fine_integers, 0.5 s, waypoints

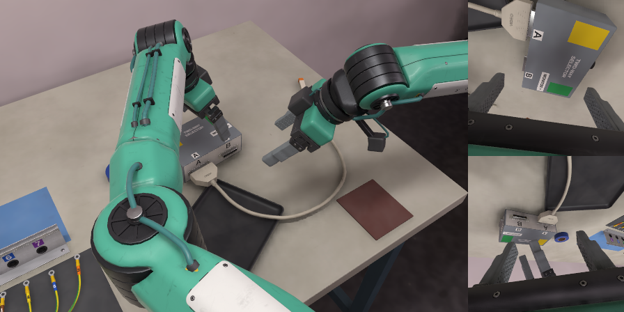R 641 86 161, 44 42 -79, -69 72 0, 81. L 803 149 109, 6 -33 -94, 97 24 -3, 110. Camera 205 419 711, 59 -33 -74, -49 -87 0
64118,8573,16103,-9349,23300,3212,8100,80291,14897,10876,17651,22700,-3299,11000

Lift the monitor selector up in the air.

64067,8717,16065,-9371,23222,3266,8100,81953,13041,9976,18478,21707,-3316,11000
